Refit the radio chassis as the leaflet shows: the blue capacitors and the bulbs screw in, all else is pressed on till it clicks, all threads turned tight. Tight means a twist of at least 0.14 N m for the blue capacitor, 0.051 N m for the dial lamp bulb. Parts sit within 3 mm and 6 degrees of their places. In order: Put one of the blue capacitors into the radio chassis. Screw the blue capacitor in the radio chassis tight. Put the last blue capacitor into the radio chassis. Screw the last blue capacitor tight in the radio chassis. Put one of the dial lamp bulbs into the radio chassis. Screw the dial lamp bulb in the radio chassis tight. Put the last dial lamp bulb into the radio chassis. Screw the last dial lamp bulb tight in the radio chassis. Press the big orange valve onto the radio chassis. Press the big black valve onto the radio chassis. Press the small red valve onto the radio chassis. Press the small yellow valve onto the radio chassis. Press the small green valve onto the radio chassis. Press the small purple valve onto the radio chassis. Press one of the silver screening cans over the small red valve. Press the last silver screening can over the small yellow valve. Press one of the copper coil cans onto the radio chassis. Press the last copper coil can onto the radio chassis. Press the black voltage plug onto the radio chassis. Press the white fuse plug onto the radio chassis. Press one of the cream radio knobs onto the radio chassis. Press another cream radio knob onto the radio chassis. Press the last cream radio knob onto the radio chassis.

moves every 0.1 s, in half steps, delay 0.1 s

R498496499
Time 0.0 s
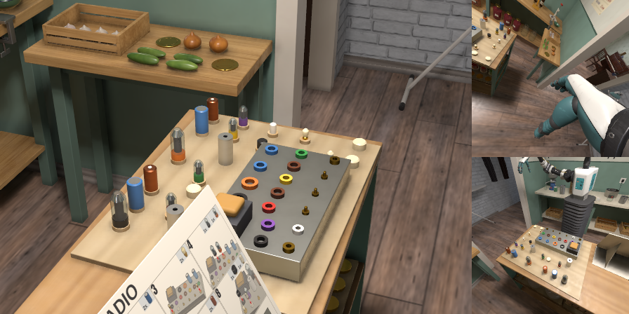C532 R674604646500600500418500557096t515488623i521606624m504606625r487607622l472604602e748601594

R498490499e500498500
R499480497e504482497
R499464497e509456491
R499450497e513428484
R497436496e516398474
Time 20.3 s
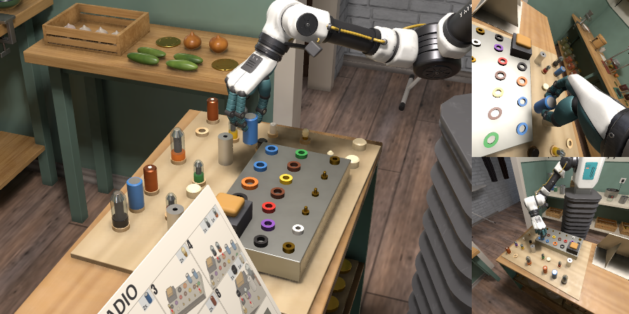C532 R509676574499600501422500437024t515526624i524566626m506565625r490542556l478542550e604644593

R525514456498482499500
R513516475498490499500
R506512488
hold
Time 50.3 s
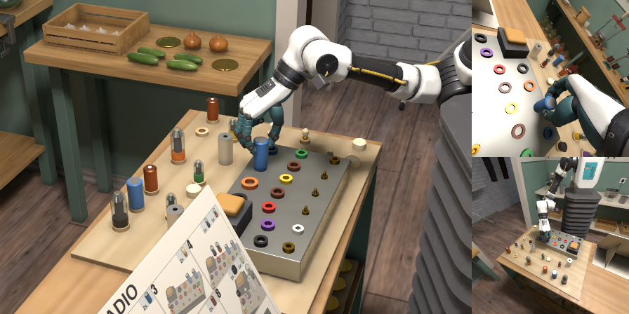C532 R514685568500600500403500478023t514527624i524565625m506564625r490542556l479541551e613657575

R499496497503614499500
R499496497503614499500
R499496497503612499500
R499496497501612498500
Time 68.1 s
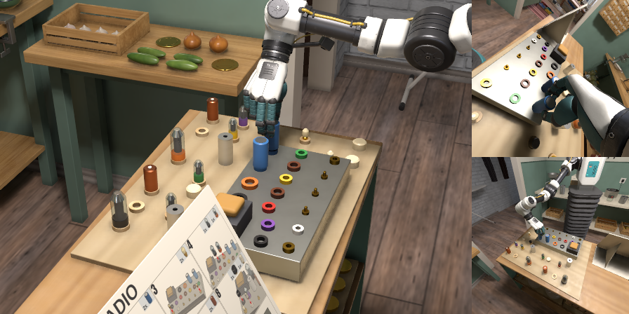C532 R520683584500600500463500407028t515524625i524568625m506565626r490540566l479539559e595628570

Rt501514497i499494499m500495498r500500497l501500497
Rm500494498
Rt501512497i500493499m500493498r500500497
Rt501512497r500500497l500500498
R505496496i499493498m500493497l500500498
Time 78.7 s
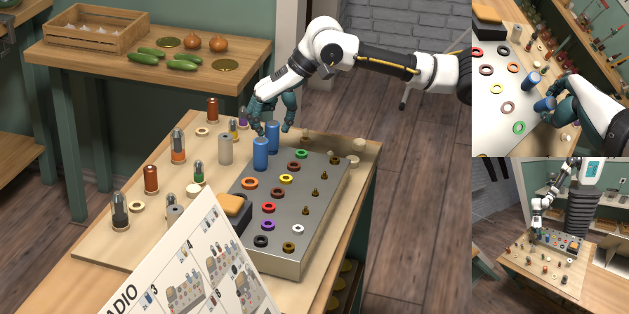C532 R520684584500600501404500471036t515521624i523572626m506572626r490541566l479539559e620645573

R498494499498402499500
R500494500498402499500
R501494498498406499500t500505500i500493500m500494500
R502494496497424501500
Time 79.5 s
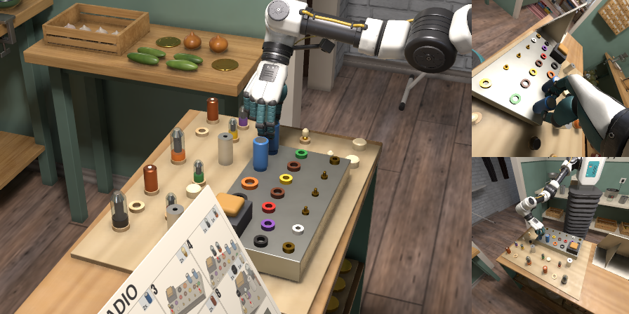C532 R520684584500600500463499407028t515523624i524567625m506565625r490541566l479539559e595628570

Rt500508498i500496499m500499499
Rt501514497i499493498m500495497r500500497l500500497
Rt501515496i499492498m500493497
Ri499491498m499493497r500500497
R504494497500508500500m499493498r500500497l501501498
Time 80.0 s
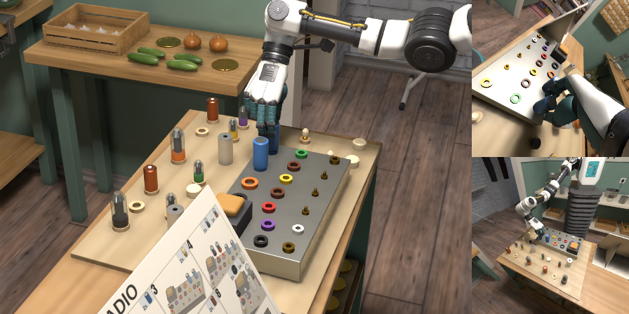C532 R520684584500600500463500407025t515526624i524566625m507565625r490540564l479539557e595628570

R504494497500522500500t501514497l501501498
R503496499502544501500m500493498r500500497l501501498
R503496499502568501500t502515496r500501497l500500498
R504496497500586500500i498491497m500493497l500500498
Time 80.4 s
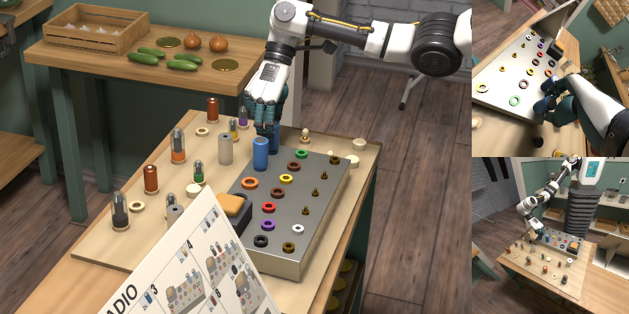C532 R520684584500600500450500413024t515526624i524566625m506565625r490540561l479540555e601632572

R504496497500594500500r500501497l500500498
R504496497500598500500
R502496496502602501500
R502496496501602503500t503515496r500501499l500501499
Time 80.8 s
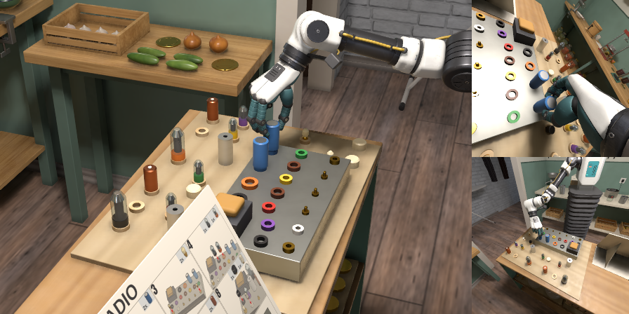C532 R520684584501600500410501457024t514526624i524566625m506565625r490541557l479541552e617643575

R502496496502606501500
R502496496500612500500
R500494496500618500500
R500494496503622499500
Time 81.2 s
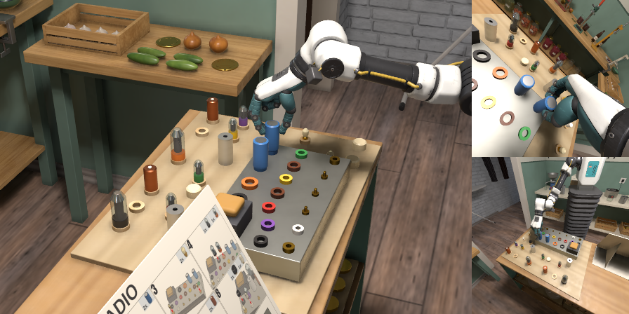C532 R520684584500600499406500535024t514526624i524566625m506565625r490542557l478542551e620653559

R500494496503622499500
R500494496501622498500
R499494497501622498500
R499494497501622498500
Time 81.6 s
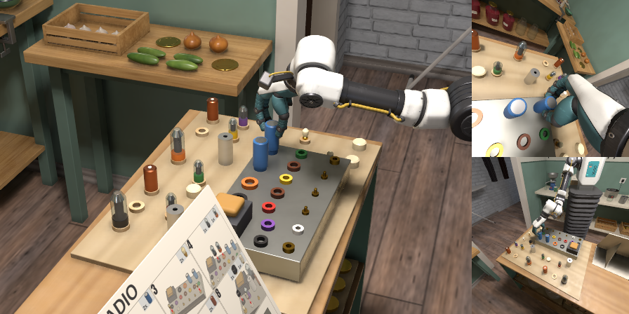C532 R520684584500600499452501588024t514526624i524566625m506565625r490542556l478542551e610653547

R499494497501616498500
R499494497501602498500t505516496m500494498r500501499
R497494496501590498500
R497494496501578498500
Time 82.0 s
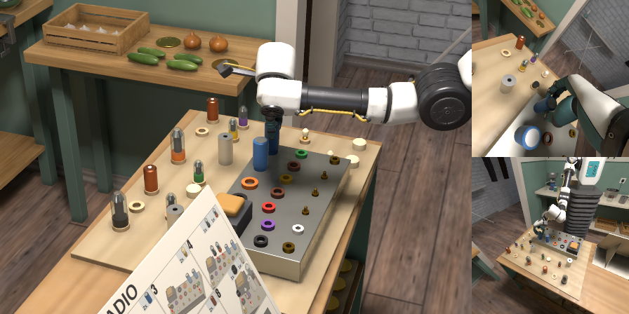C532 R520685584499600499533501594024t513526624i524565625m506565625r490543556l478542551e589637539

R499492497501564498500
R499492497501546498500t504510498i499494499m500495499
R499494497t501502500i500499500m500499500
R499494497500504500500t500498500i500501500m500501500
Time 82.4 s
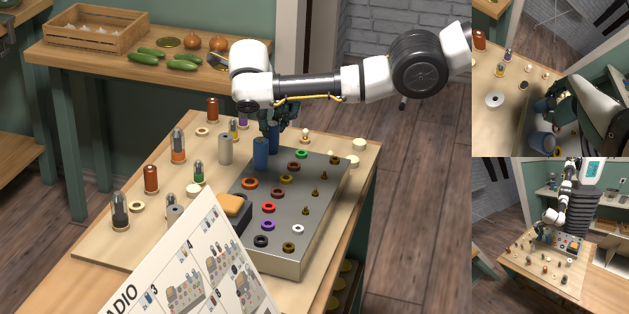C532 R520685584500600500567499575025t513526624i524566625m505565625r490543556l478542551e578622539

R499496497498484499500t501496500i500503500m500503500
R501496498498464499500t501496500i500503500m500503500
R502496496498442499500i500503500m500502499
R505496496500430500500t500499500
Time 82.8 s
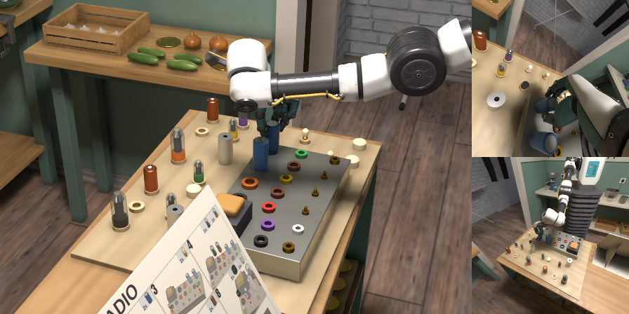C532 R520685584500600500555500583032t513522624i524569625m505569625r490543556l478542551e584632539

R505496496502420501500i500501500m500502500r500499502l500499501
R505496496502406501500t501500500i500501500m501502500r500500503l500500503
R504496497500390500500i500502500r500499503l500499503
R503496499500382500500m501502500r500498506l501497504
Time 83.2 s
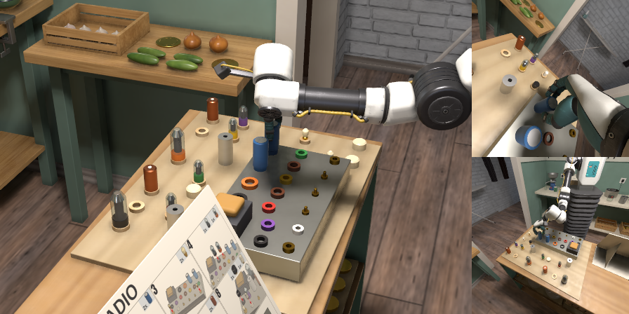C532 R520685584501600500501500600034t514521624i524570625m506571625r490543558l478541553e600647541

R502496501499380502500l501498505
R501496498499380502500r499500504
R501494498499378502500r500500502l500501503
R499494497499378502500r500500502l500500502
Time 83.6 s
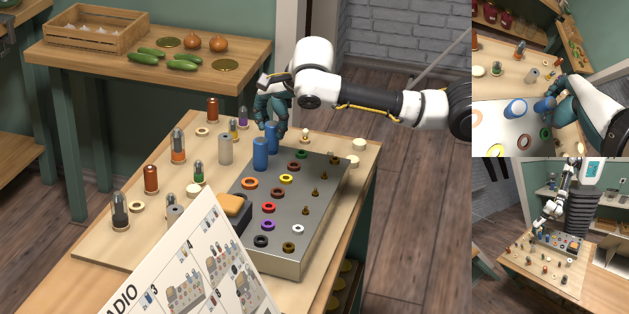C532 R520685584501600500436500577036t514521624i524572625m506572625r490541563l479539558e613653549

R501494498499380502500
R501496498499386502500r500500502
R501496498497392501500
R501496498497396501500
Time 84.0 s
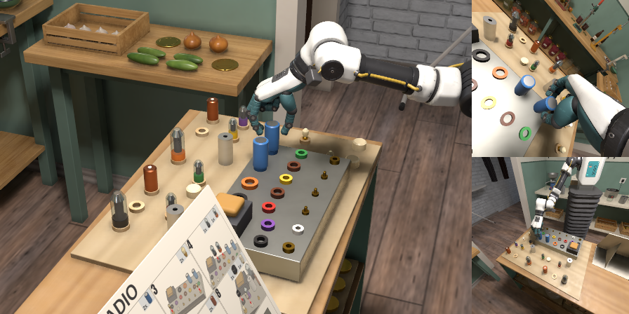C532 R520685584500600501400500508036t514521624i524572625m506572625r490541565l479539560e622650567

R500494500498398499500
R498494499498400499500
R498494499498404499500
R501494498497408501500t501503500i500497500m500497500
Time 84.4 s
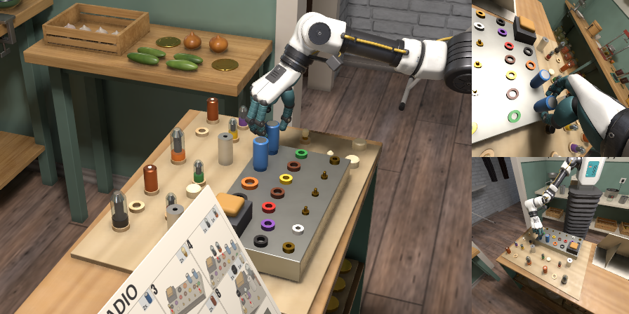C532 R520685584500600502418501443036t514521624i524572625m506572625r490541566l479539560e614641575

R502492496497424501500t501504500i500496500m500496500
R502492496498442499500t501504500i500496500m500496500
R504492497500466500500t500503500i500496500m500496500
Rt500498500i500496500m500496500
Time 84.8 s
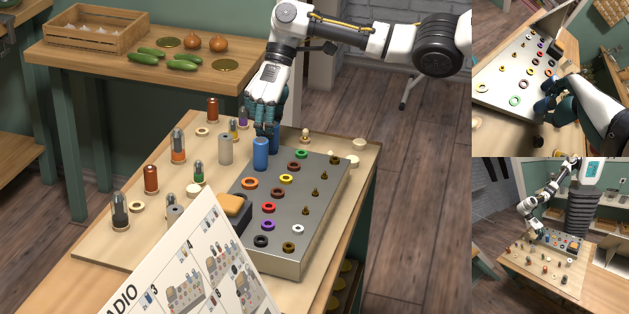C532 R520684584500600500461500408029t515524624i524568625m506568625r490541566l479539560e596629570

Ri500501500m500496500
Rt500500501i499500500m500501500
R503496499t500507499i499497499m500499499r500500499l500500499
Rt501513497i499493498m500496498r500500497l501500497
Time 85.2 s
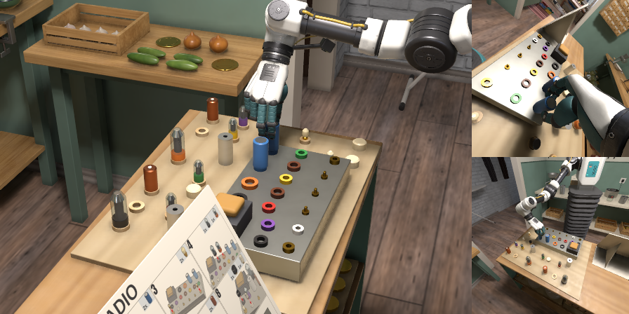C532 R520684584500600500464500407029t515523625i524568625m506567625r490541566l479539560e595628570

Rt501515496i499492498m500493498
R504496497500506500500t501510498i499493499m500495499r500500497l501501497
R504496497500520500500t501511498m500495499r500500497l501500497
R504496497500540500500
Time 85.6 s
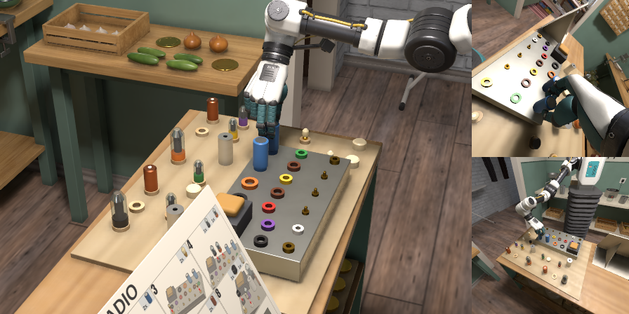C532 R520684584500600500461500408025t515526624i523567625m507566625r490541563l479539556e597630571

R503496499500564500500r500500497l500500498
R504496497500582500500t502514497i499492498m499494498r500500497l500500498
R504496497500594500500t502516495i499491497m499493497l500501498
R502496496500598500500t502516496r500501497l500501498
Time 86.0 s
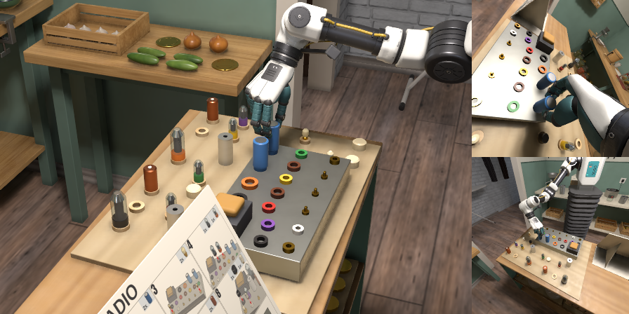C532 R520684584500600500425500433025t514526624i523567626m506566625r491540559l479539553e613640575

R502496496500600500500t503517495i499489497m500491497
R502496496502602501500l500501499
R502496496502606501500r499501499
R500496496500612500500
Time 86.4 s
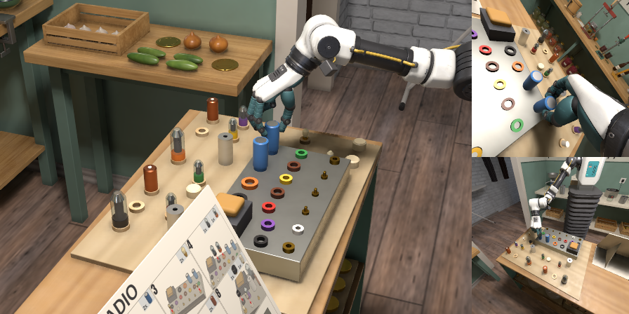C532 R520684584500600500400500494024t514526624i524566625m506565625r491541557l479541552e622649569

R500496496500618500500r499501499l500501499
R500496496501620498500
R500496496501620498500
R500496496501622498500
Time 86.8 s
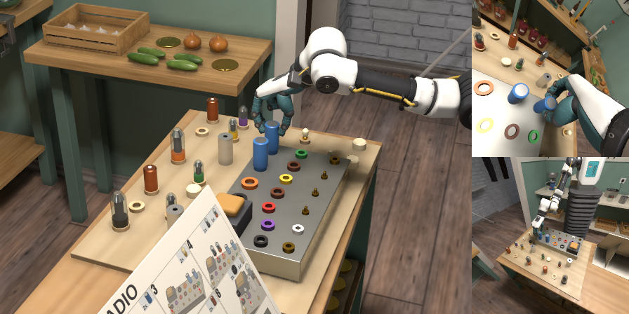C532 R520684584500600499419500558024t514526624i524566625m506565625r490542556l478542551e618654555

R500496496501624498500t505518495r500501500
R500496496502622496500
R499496497502618496500
R497494496502604496500
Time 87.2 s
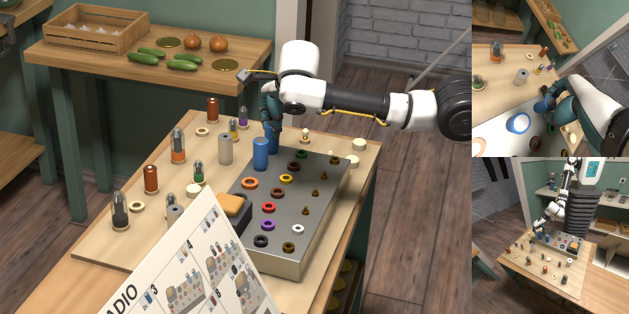C532 R521685584499600499487501599024t514525624i524565625m506564625r490543556l478542551e602649542

R497494496501590498500
R497494496500580500500
R499494497498566499500
R499494497498550499500t505515497i499493498m500494498
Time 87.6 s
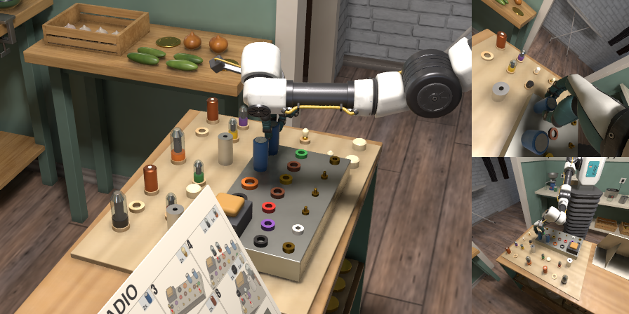C532 R520685584500600500548500588024t513525624i524565625m506565625r490543556l478542551e586633539

R499494497498528499500t502506499i499497499m500497499
R499496497t500499500i500501500m500501500
R499496497500490500500t501497500i500503500m500502500
R500496496500472500500t501495500i500505500m500504500
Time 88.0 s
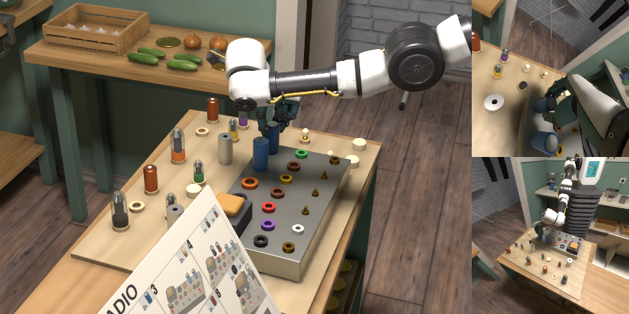C532 R520685584500600500567500574027t512524624i524566625m506567625r490543556l478542551e579623539

R503496495499450497500i500504500
R505496496499434497500t500498500
R505496496500422500500i500502500m500502500
R504496497500410500500t501501500r500500503l500499501
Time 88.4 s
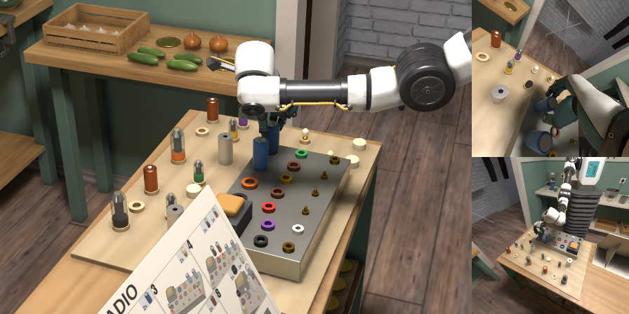C532 R520685584501600500543500590035t513520624i524571625m506570625r490543556l478542551e587634539

R503494499502398501500m500502500r500499504l501498505
R503496499502392501500r500496505l500499504
R504496497499390502500t501500500r500498506l501499506
R501496498499390502500r500500504
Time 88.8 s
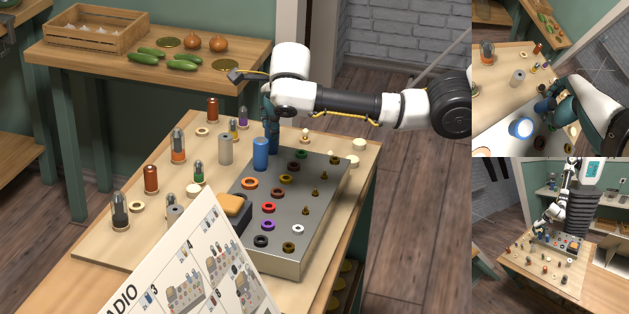C532 R520685584501600500471500596036t514521624i524572625m506572625r490540561l478540555e607651544

R501496498499388502500r500501503l501499504
R501496498500388500500r500500502l500500502
R501496498500390500500l500500501
R501494498499390502500
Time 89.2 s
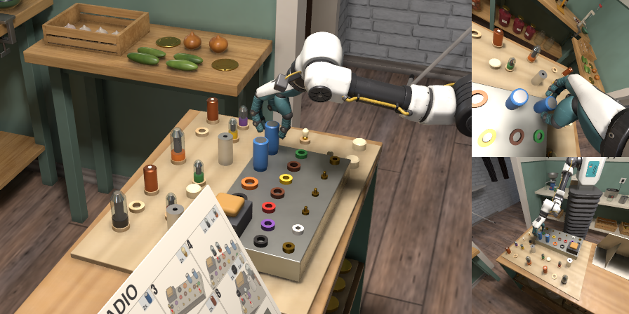C532 R520685584501600501414500550036t515521624i524572625m506572625r490541565l479539559e619653559

R501496498497390501500
R501494498497392501500
R500496500497396501500
R500494500497400501500
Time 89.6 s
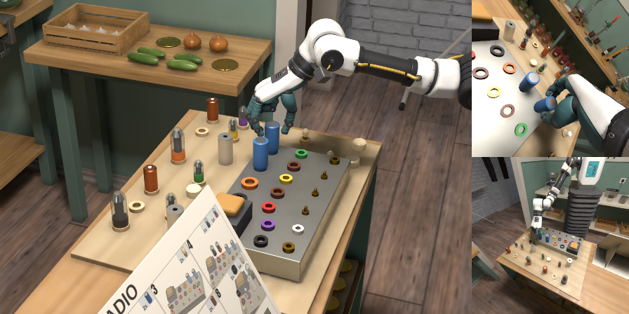C532 R520685584500600501402500479036t515521624i524572625m506572625r490540566l479539559e620645573

R498494499498400499500
R499494497498406499500
R499494497498412499500
R501494498498420499500t500502500i500498500m500498500
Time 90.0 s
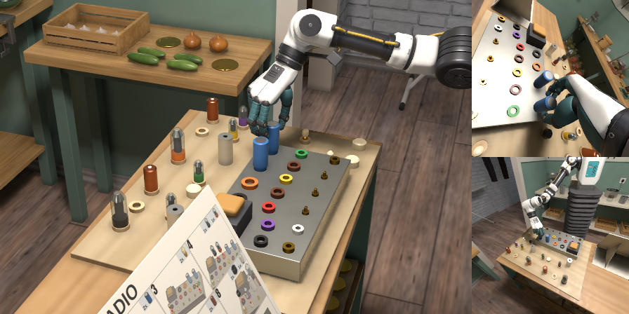C532 R520685584500600501429501429036t515521624i524572625m506572625r490540566l479539559e609638574

R502494496498432499500t500505500i500495500m500495500
R504494497500448500500
R505496496500466500500t500504500i500495500m500495500
Rt500499500i500498500m500495500
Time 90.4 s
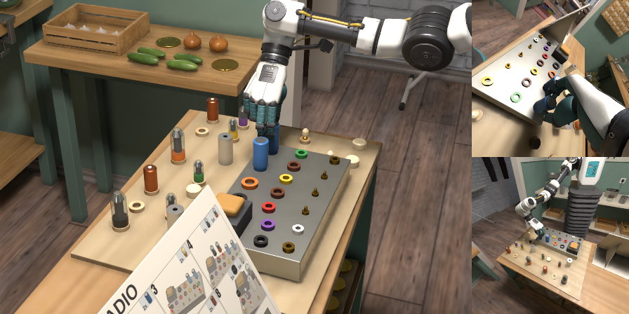C532 R520685584500600500469500405029t515524624i524568625m506568625r490540566l479539559e592626569

Ri499500500m500495500
Rm500498500
Rt501507499i499496499m500498499
Rt501513498i500493499m500495498r500500497l500500498
Rt501511498m500496498l501500497
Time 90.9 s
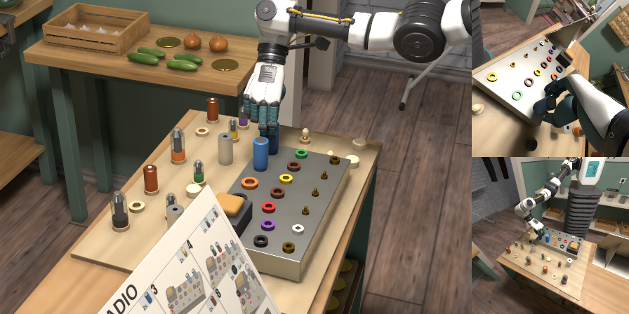C532 R520685584500600500475500403026t515525624i523567625m506565626r490540566l479539559e589622568

R505494498500506500500t501515496i499492498m500493497r500500497
R505496498500518500500t502523493i498487496m499489495r500500497l501501498
R505496498502536501500t503528490i498485495m499486494l500500498
R505496498502556501500t504531488i498483494m499485493r500500497l500500498
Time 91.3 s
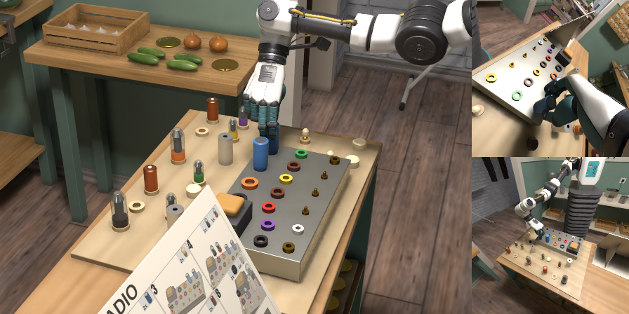C532 R520685584500600500468500405024t514527624i524566626m506564625r490540562l479540556e594628570

R505494498500568500500t505534486i497481493m500484492l500500498
R504494497500578500500t506535485i497481493m500483492r500501497l500501498
R504494497499586502500l500501498
R505494496499594502500r500501498l500501498
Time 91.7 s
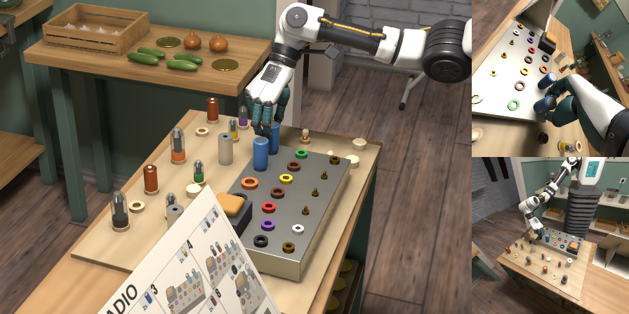C532 R520685584501600500434501425023t513527624i523566625m506564625r490540559l479540554e607637574

R503494495499600502500r500501498
R503494495500604500500
R501494494502606501500
R501494494502610501500r499501499l500501499
